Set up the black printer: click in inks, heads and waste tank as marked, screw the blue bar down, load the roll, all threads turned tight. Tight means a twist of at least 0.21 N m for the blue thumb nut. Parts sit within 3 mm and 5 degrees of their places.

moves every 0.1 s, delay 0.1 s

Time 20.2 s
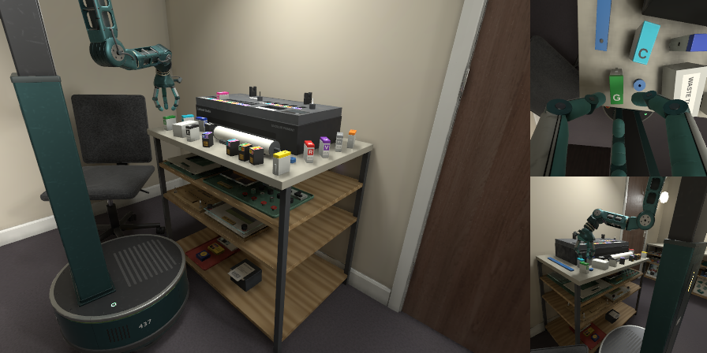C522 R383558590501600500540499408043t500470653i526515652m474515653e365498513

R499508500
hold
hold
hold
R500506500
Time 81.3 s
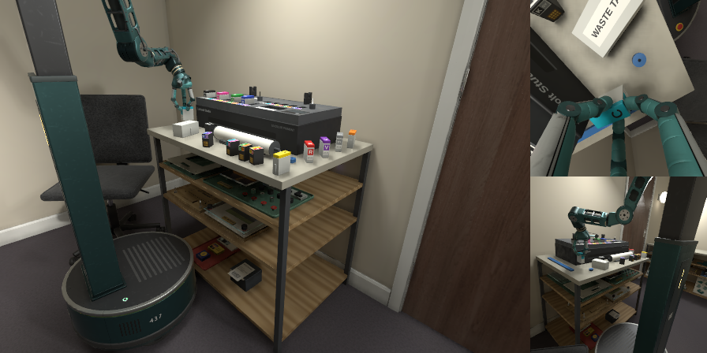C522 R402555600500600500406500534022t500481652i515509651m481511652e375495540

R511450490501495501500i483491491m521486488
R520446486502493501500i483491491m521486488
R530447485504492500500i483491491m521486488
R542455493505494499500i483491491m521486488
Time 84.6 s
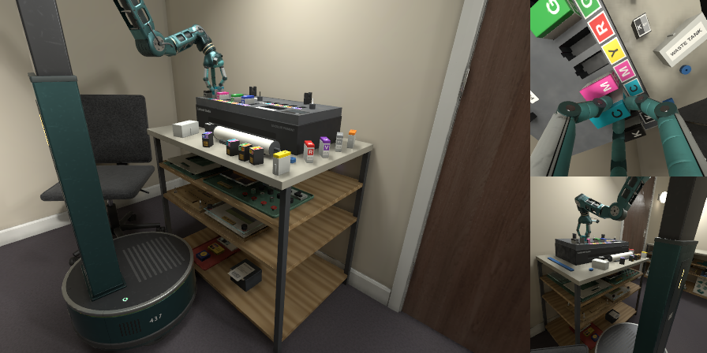C522 R441534602503600502403503524022t500481652i516509652m482511652e390490548

Rt499517492i484493492m520484487
Rt499517492i484493492m521484487
Rt499517492i484493492m521483487
Rt499517492i484493492m520483487
R500500500t499513494i488495494m516487491
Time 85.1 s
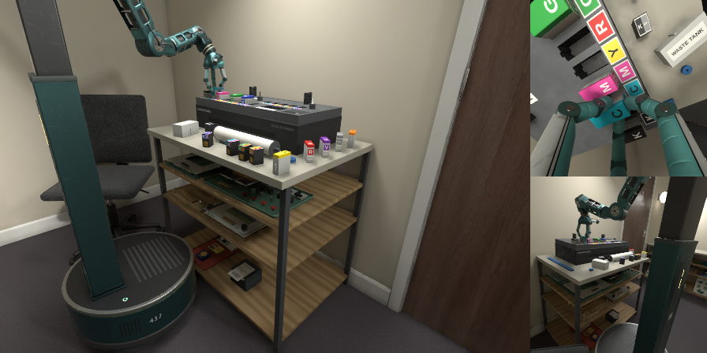C522 R441535602503600502403503524022t500481652i516509652m482511652e390490548

Rt500504498i496498498m506495497
Rt500499500i501500500m499500500
Rt500499500
Rt500499500i501501500m499501500
Rt500498500i502501500m499501500
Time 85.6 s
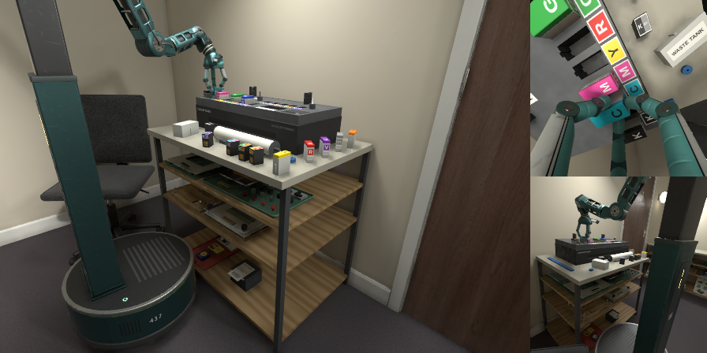C522 R441535602503600502403503524027t500479653i517510652m479512653e390490548

Rt500494500i505503500m496502500
Ri506503500
Rm498501500
hold
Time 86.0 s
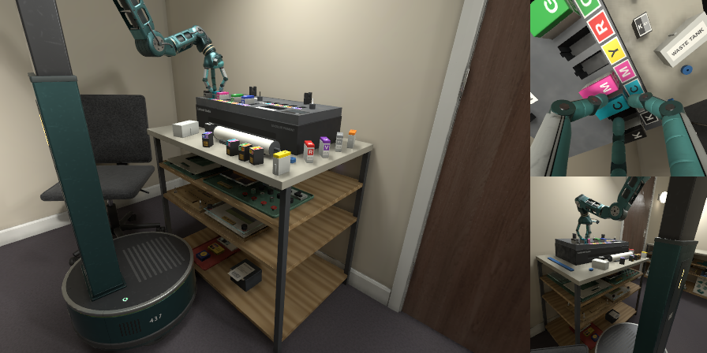C522 R441534602504600502403503524037t500473653i523513652m476514653e390490548

R500498500
R500490500
R500482500t500504500i498499501m503498500
R501485502t500509500i494496501m508495500
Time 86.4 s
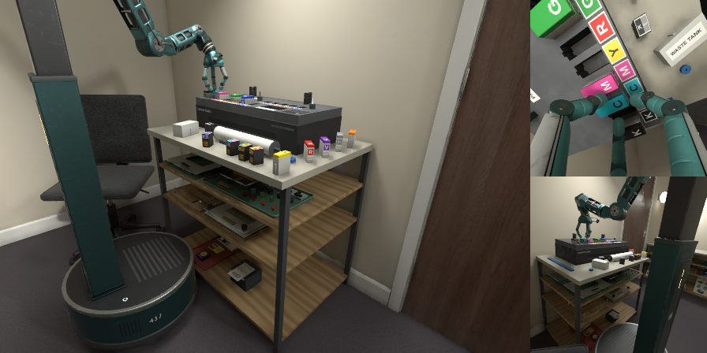C522 R441531602504600502403503524037t500474653i523513652m477513653e390489549

R502494503499500501500t500513499i490494500m511494499
R503500504t500512500i489493500m511493500
R504501504499500501500t500504499i495497498m505497498
R504501504499500501500t500508496i489494494m511494494
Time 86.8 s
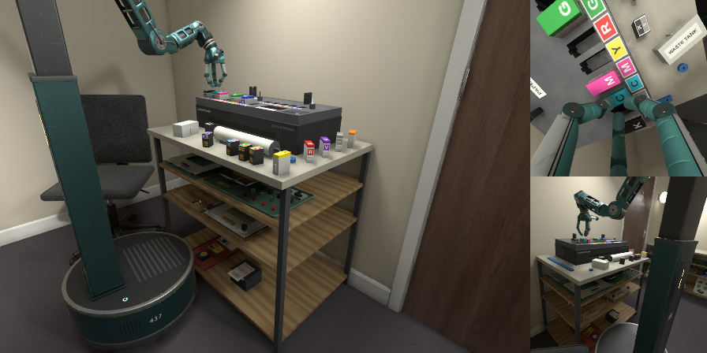C522 R442529603502600501403502524011t500487653i513507653m488507653e392488551

R503501504499500502500t500501500i499499500m501499500
R503501504t500506498i493496497m506496497
R503501504t500509496i489494494m511494494
R502505502t500499501i501501502m498501502
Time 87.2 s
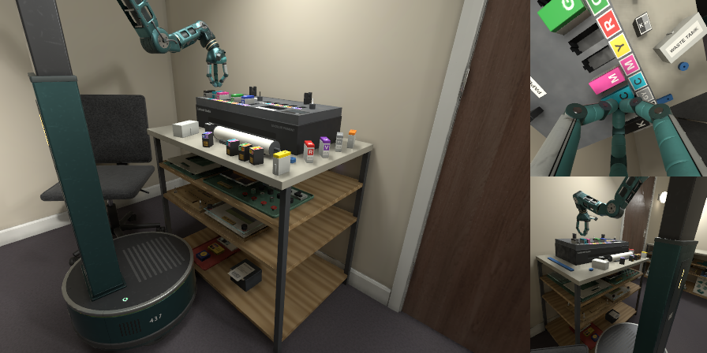C522 R444530605501600500403500524000t500492650i507504650m493504649e394486553

R500508500t500499501i501500501m499500501
R500511499
R500511500t500498501i502501501m498501501
R500510500
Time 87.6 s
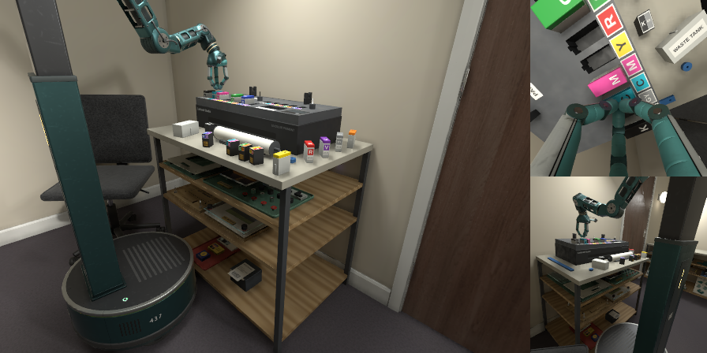C522 R444534605501600500403500524003t500490652i508505651m492505651e393487553

R500508500
R499508500
R499511500499500501500
R499514500i501501501m499501501
